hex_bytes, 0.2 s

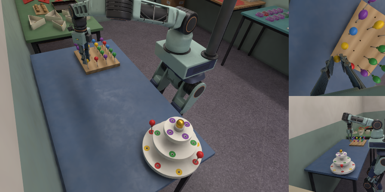R -306 608 905, 0 100 0, 26 0 97, 24. Base. Camera 701, 5 70 71, 100 -7 0

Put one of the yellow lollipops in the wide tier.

8008007A7800800800D9E800800800
